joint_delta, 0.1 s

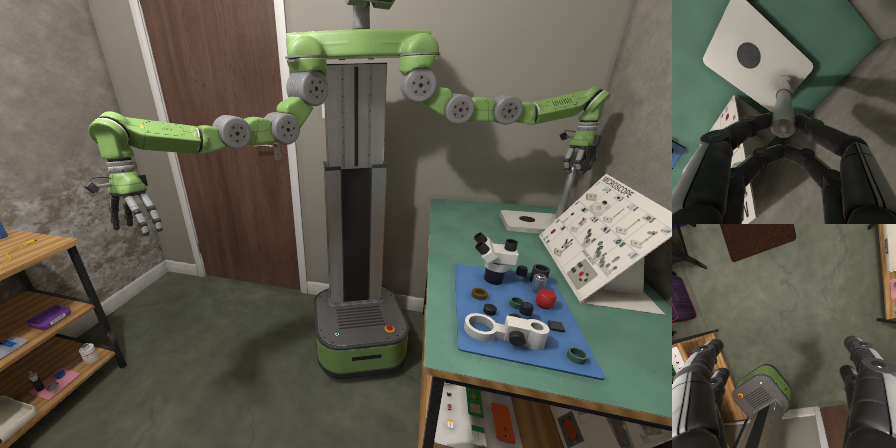R joints 58 44 36 23 145 124 -154, 432 -696 998, 15 2 -99, -58 -81 -10, 126, tips 18 -74 147, 18 74 147, -18 74 147, -18 -74 147. L joints 81 60 15 26 141 123 -18, 195 820 1005, 7 2 -100, -26 96 0, 18, tips 19 16 145, 18 -18 146, -18 -5 141, -18 5 141. Torso joints 738. Base. Camera 1266 -223 1348, -90 9 -42, 11 99 -3

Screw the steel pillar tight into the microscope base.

R500501499500501499500500 L499497541444499506196485t500476488i500537480m500522487r500478487 B500500500
